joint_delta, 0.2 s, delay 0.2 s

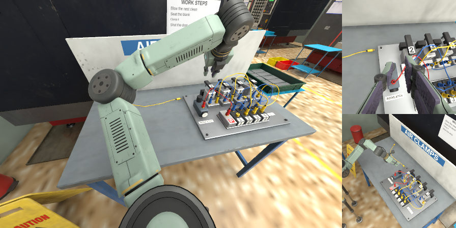R joints -30 109 60 104 99 97 -76, 739 -219 266, 61 -14 -78, -4 -99 14, 23. Torso joints 607. Base. Head -4 44. Camera 238 -6 491, 72 -5 -69, -7 -100 0

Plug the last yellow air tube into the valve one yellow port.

R508493517322423568411522 B500500500
